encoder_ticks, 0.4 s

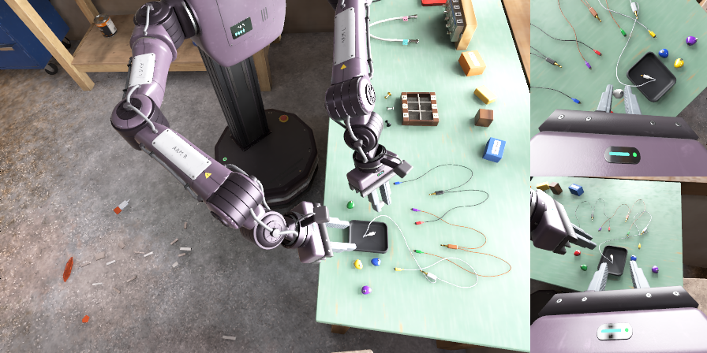R joints 89 39 -88 54 -53 32 54, 721 -194 102, 36 67 -65, 88 -47 0, 40. L joints 100 -13 -118 38 -61 9 -35, 702 -56 44, 44 -3 -90, -5 -100 0, 20. Torso joints 599. Camera 868 -389 783, -48 19 -86, 59 79 -15
3062,2489,1051,2657,1443,2416,2657,40,3180,1895,705,2477,1355,2147,1648,20,599

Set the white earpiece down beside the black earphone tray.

3062,2489,1051,2657,1443,2416,2657,40,3167,1902,707,2501,1365,2125,1662,14,599
